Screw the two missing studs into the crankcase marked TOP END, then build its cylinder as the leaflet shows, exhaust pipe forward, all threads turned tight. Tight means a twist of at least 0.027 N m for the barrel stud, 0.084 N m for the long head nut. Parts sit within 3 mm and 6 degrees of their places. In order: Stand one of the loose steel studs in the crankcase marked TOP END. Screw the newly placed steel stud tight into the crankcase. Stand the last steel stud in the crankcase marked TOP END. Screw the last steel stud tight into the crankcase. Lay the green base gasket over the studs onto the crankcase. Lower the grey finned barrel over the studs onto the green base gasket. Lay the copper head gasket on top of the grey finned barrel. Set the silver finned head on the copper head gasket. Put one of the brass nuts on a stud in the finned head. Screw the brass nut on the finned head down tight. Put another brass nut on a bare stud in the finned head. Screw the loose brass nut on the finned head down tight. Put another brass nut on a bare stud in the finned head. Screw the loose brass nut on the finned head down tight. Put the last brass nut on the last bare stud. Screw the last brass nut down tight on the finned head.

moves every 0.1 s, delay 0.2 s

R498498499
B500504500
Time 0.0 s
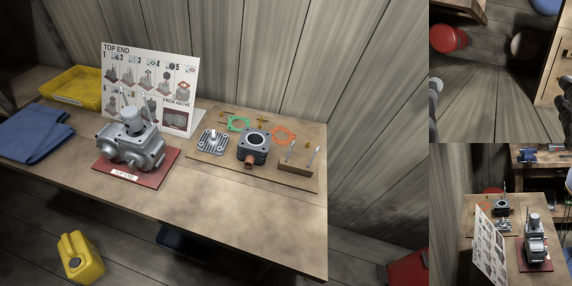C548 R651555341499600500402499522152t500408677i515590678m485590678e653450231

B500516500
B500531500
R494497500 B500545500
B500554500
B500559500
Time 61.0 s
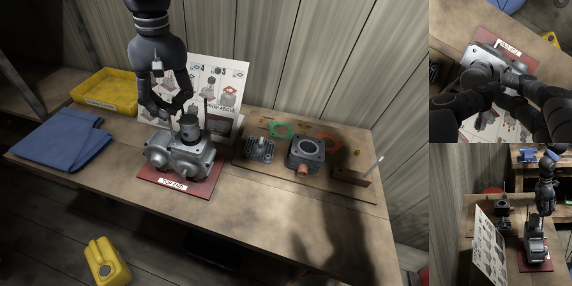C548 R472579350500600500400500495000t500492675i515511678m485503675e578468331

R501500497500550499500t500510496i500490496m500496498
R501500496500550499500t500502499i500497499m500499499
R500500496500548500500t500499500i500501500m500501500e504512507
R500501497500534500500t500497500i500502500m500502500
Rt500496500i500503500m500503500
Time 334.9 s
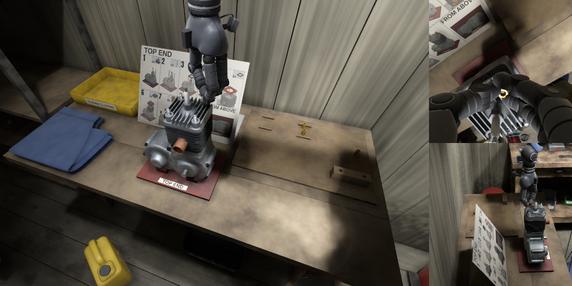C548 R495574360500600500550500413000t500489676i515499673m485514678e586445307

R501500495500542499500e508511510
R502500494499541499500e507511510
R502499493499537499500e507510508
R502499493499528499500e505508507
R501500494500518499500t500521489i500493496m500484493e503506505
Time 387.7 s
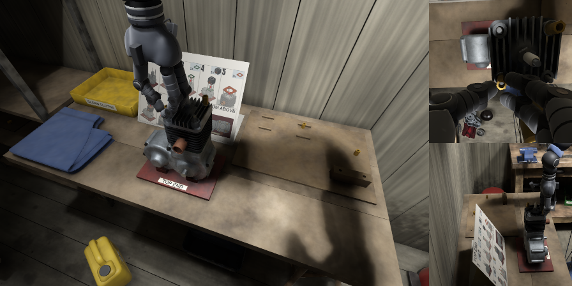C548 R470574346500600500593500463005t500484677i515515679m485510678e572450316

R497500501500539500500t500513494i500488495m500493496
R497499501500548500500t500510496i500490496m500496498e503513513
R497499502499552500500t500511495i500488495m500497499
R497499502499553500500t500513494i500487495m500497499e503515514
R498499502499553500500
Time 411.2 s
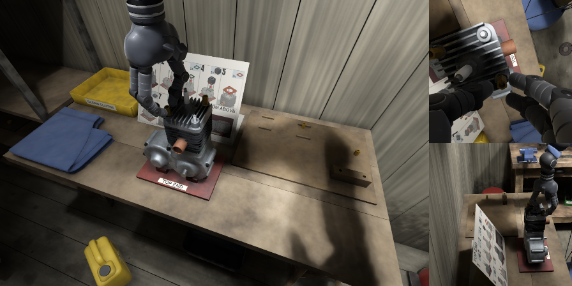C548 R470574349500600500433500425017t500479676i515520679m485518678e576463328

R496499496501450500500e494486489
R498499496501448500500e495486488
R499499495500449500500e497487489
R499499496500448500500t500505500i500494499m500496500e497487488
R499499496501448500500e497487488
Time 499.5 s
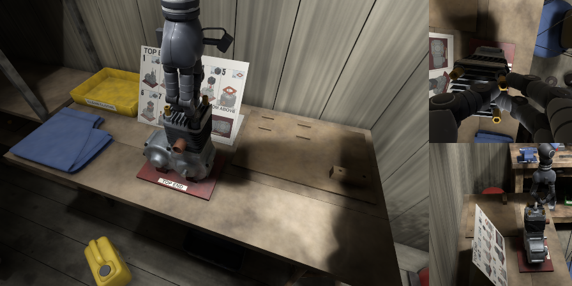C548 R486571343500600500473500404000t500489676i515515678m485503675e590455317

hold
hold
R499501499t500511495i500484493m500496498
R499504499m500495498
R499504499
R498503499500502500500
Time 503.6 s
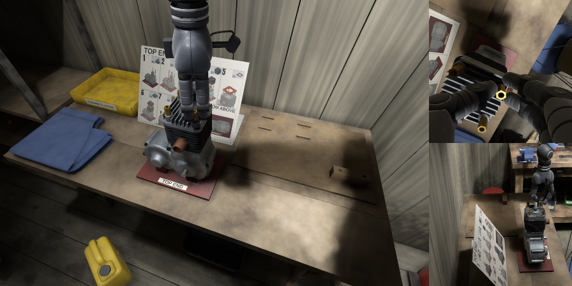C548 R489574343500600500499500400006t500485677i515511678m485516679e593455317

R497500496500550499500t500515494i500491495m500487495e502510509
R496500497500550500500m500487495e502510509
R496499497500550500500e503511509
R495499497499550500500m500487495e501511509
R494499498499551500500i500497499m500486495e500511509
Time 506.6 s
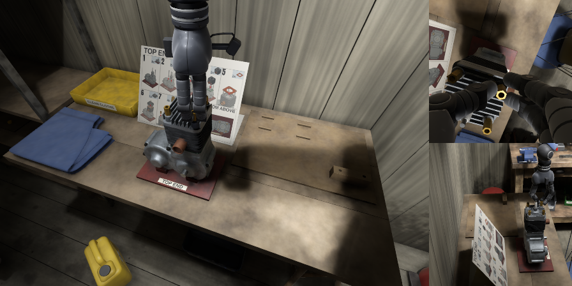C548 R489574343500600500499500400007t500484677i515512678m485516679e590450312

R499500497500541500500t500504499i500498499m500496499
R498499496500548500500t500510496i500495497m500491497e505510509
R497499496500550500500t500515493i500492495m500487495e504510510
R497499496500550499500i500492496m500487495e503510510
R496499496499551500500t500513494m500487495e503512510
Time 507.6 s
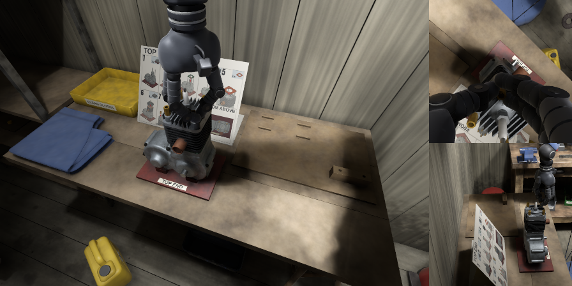C548 R488574341500600500403500476000t500488675i515501674m485514678e593457318

R496499499500532500500t500500499i500501500m500500501e501507506
R497499499500510500500t500499500i500502500m500502500e500503503
R499499499500483500500t500497500i500503500m500503500
R501500499500463500500t500497500i500504500m500504499e501495494
R502499500500454500500t500495500i500511502m500505500
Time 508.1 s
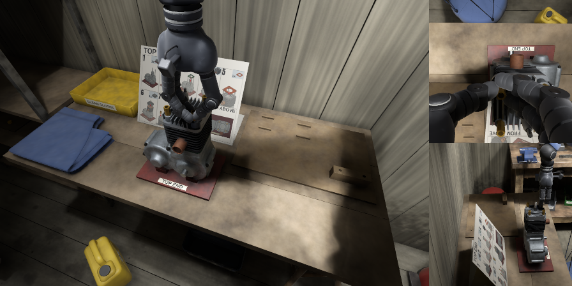C548 R487574340500600500407500537000t500486675i515502674m485515678e593461322

R502499500500450500500t500494501i500512503m500503500e500491491
R502499501500450500500i500512503
R501499501501450500500t500500501i500504502m500499500
R501499501501450500500t500504500i500498501m500496500e499491491
R501499501500450500500i500497501
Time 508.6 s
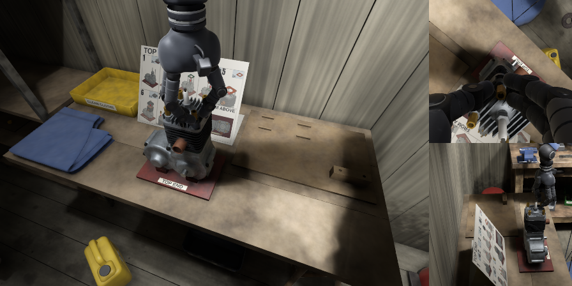C548 R489574341500600500408500460015t500479676i515514677m485519678e593456318

R500498502500450500500t500505500i500496500m500496500e497490491
R499499503500450500500t500504500i500496500m500496500
R498499502501453500500t500504500i500495500m500501500e495491492
R499499501501464500500t500499500m500501500
R499499500501482500500t500501500i500499500m500499500
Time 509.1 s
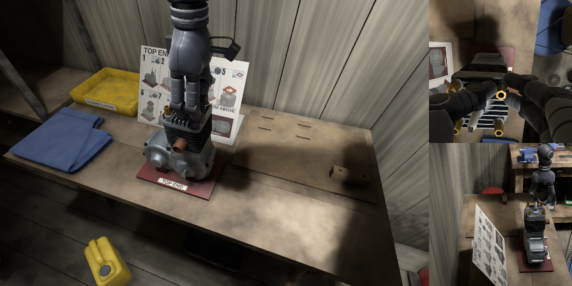C548 R489574342500600499475499403007t500484676i515512678m485516678e591451313

R499500498500509500500t500506497i500497498m500494498
R499500497500532500500t500512495i500493497m500489497e504507507
R498499497500544500500t500515493i500491495m500488495
R498499496500549500500e505510509
R497499495499550500500m500488495e504511509
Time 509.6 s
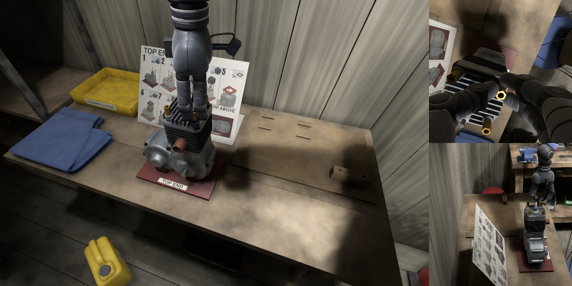C548 R490574342500600500486500401001t500487676i515507676m485514678e591451313

R496499495499551500500t500512495i500497499m500487495e503511509
R496499496500551500500e503511510
R495498497500550499500e502511510
R495499497500550500500e501512511
R495499498499551500500e501512510
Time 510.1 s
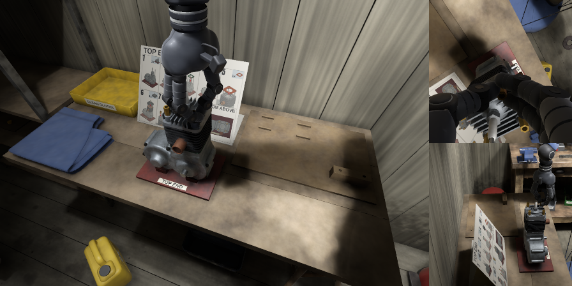C548 R489574341500600500414500449000t500488675i515502674m485514677e593456317

R495499499500549500500t500510496m500490497e501511510
R495499499500539500500t500504499i500499500m500496499e500510508
R496499499500527500500t500499500i500501500m500501500e500507506
R497499500499514500500t500498500i500502500m500502500
Rt500497499i500504500m500503499
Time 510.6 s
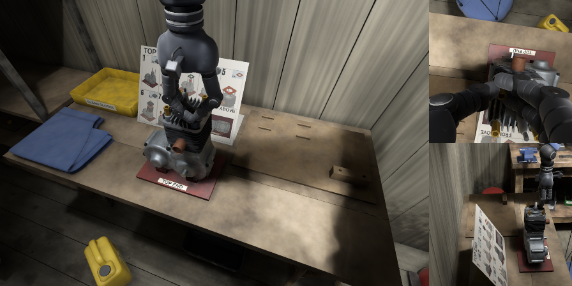C548 R487574340500600500405500531000t500487676i515501674m485514678e593460321

Rt500497499i500505500m500504499
Rt500494500i500512502m500505500
Rt500494501i500513503m500502501
R499499499501498500500t500497501i500511503m500501501
R500499499501485500500i500507502
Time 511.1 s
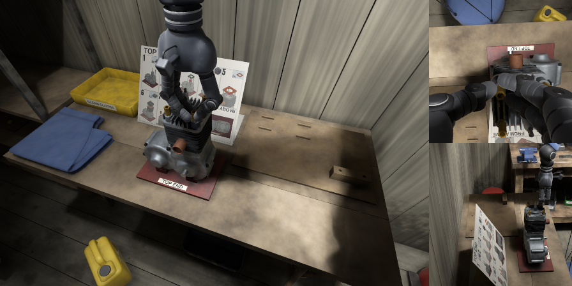C548 R487574341500600499410500543007t500483675i515507674m485518677e593461322

R501499498500469500500
R501499498500457500500i500502501e500493493
R501499499500452500500
R501499500501450500500e499489490
R502499501501450500500i500501500
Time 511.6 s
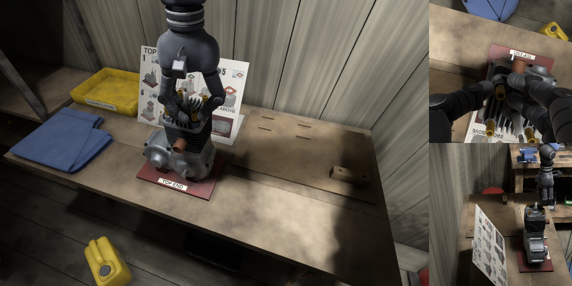C548 R488574340500600500400500506017t500479676i515518678m485520678e593460320

R502499501501450500500t500505500i500495500m500495500
R501499502500449500500e498491492
R500499503500449500500m500495500
R499498502501450500500t500505500i500495500m500494500
R499499501501450500500t500500501i500495500m500499500e496491491
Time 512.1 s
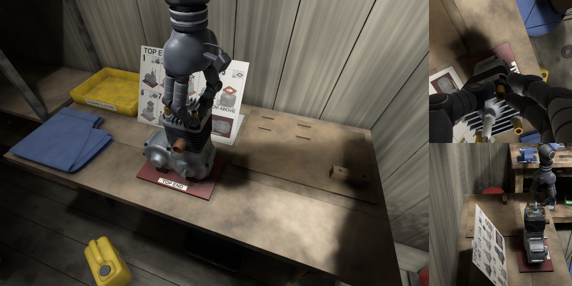C548 R489574341500600500434500425011t500483676i515516678m485517678e592454316

R499499501500458500500t500499500i500495500
R499499501500470500500i500495500
R499499500500493500500t500505498i500498499m500495498
R499500498500519500500t500511496i500495497m500491497e502503503
R499500497500538500500t500516493i500492495m500487495
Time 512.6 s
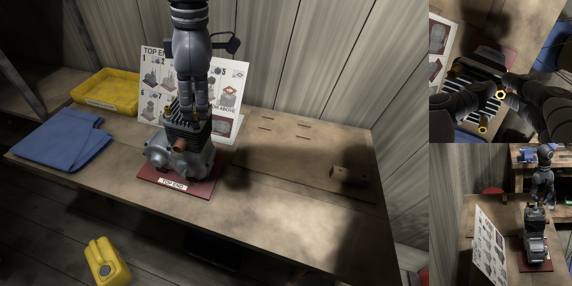C548 R489574343500600499506499400006t500483677i515510678m485515679e590450312

R498499496500547499500t500514494
R498499496500550499500t500514494i500494498m500486495e504511509
R497499496500551500500e504510508
R496499495500551500500m500486494e504511509
R496499496500550500500e502511510
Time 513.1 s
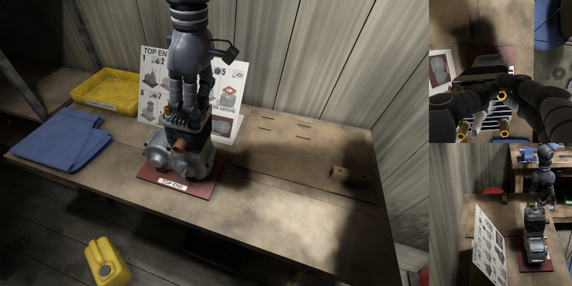C548 R489574342501600500447500415000t500488675i515502674m485514678e592453315

R495499497499550500500e501511510
R495499498499551500500
R495499498500551499500
R495499499500546499500t500508497i500499499m500492497e500510509
R495499499500534500500t500501500i500499500m500498500e500507506
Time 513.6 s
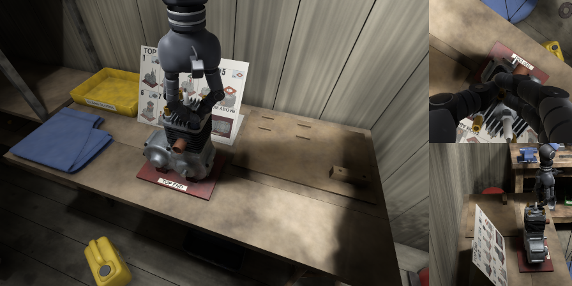C548 R488574341500600500400500490000t500488676i515501674m485513678e593458319

R497499499500515500500t500499500i500501500m500501500
R499499499500488500500t500498500i500503501m500503500
R500500499500467500500t500497499i500505500m500503499
R502499499500455500500t500494500i500511501m500506500e501492492
R502499500500450500500t500493500i500513502m500504500
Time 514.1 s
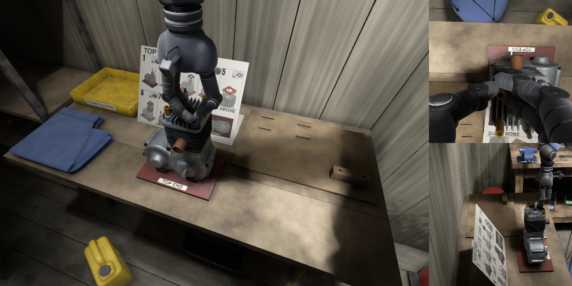C548 R487574340500600500405500531001t500486676i515502675m485515679e593461322

R502499500500449500500i500512503e500490490
R502500501501450500500t500498500i500508502
R501498502501450500500t500504500i500499502m500494500
R500499502500450500500i500497501e498491492
R500499502500449500500t500504500
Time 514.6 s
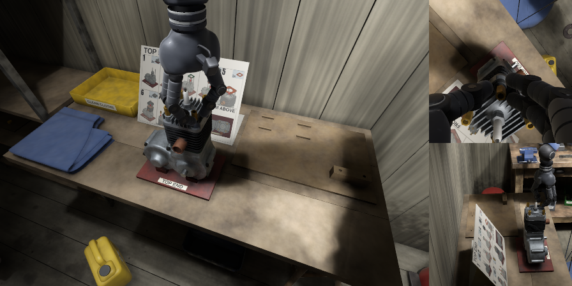C548 R489574341501600500415500447017t500478676i515517677m485520678e593456317

R499499502500449500500t500505500i500495500m500494500e497490491
R499499502501451500500i500495500m500499499
R499499502501463500500t500501500i500495500
R499499501500477500500i500498500m500497499
R499499499500504500500t500505498i500497498m500492498e501501501
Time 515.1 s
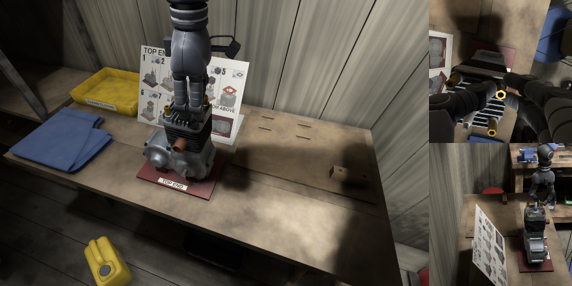C548 R489574342501600500488500401006t500484677i515512678m485514679e591451313

R499499497500528500500t500511495i500493496m500488496e504505504
R499499496500543500500t500515493i500490495m500485494
R498499496500549500500t500514494e506511510
R498499496500550500500e504510509
R497499496500551499500t500512495i500498499e503510509
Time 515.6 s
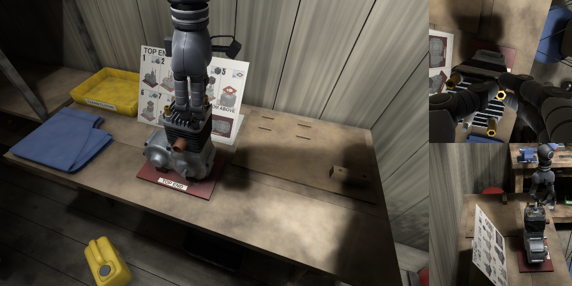C548 R489574342500600500473500404000t500487675i515504675m485513678e592452314

R496499496499550499500e502511510
R495499497499550500500e502511510
R495499497500551500500e503511510
R495499498500551500500e502512510
R495499498500550499500t500511495m500487495e501511510
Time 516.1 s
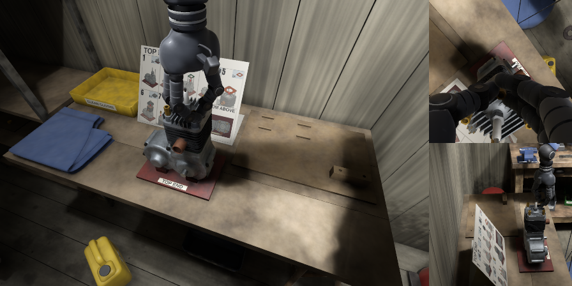C548 R489574341500600500408500461000t500487676i515501674m485513678e593457318

R496499499500541499500t500505498i500499500m500494498e500509509
R496499499500529500500t500499500i500501500m500501500e501507506
R497499499500516500500t500498500i500502500m500502500
Rt500498500i500503500m500503500
Rt500497499i500505500m500504499
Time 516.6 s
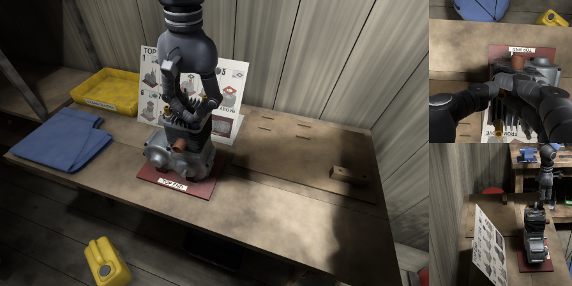C548 R487574340501600500407500537000t500486676i515502674m485514679e593461322

R498500499500500500500t500494500i500511502m500505500
Ri500513503m500503500
Rt500497501i500512503
R500499499500488500500
R501499499500472500500
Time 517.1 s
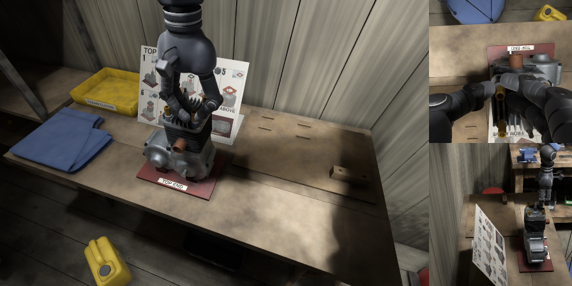C548 R487574341500600500409500543012t500480676i515511675m485519678e593461322

R502499499500459500500i500502501e501492493
R502499499500453500500i500502501
R501498500500450500500e500490490
R501499501500449500500
R501499501501449500500t500503500i500497500m500496500
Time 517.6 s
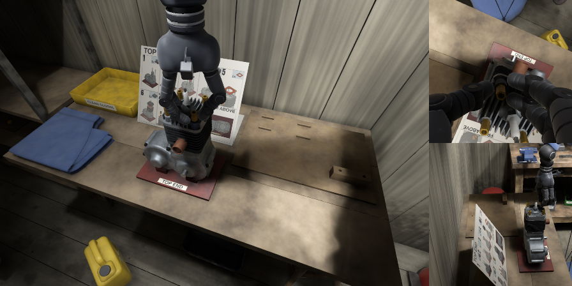C548 R488574340500600500400500492017t500479676i515519678m485519678e593459320

R501499501501450500500t500505500i500495500m500494500e500490492
R501499502501450500500
R500498502500450500500t500505500i500495500m500494500e497490491
R500499502500450500500t500499500i500495500m500499500
R499499502500455500500t500499500i500495500
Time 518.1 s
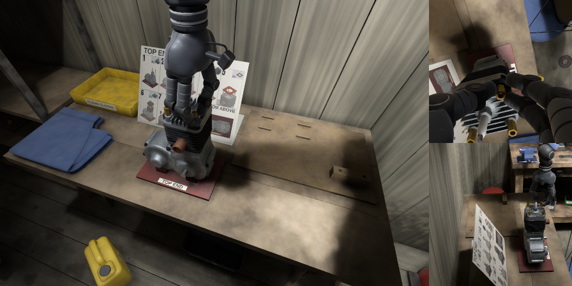C548 R489574342500600500446500416009t500483676i515516678m485515678e592454315

R499499502501467500500i500495500e497494494
R498499500501488500500i500495500
R499499498500514500500t500505498i500497498m500493497
R499500497500535500500t500511496i500494497m500489496e505508508
R499500497500546500500t500514494i500493496m500487495
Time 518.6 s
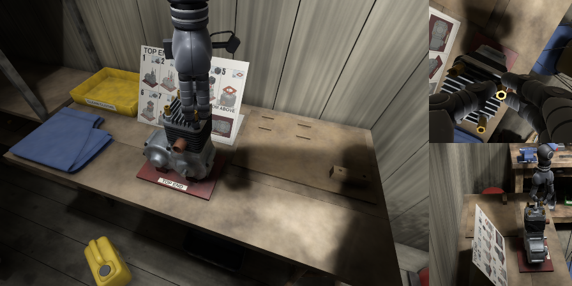C548 R489574343501600500506500400007t500483677i515509678m485516679e590450312

R498499496500550500500t500514494i500493496m500486494e505510509
R497499496499550500500m500485494e504511509
R496499496499551500500i500497499m500484494e503511509
R496499496500551499500e502511510
R495499497500550499500e501511510
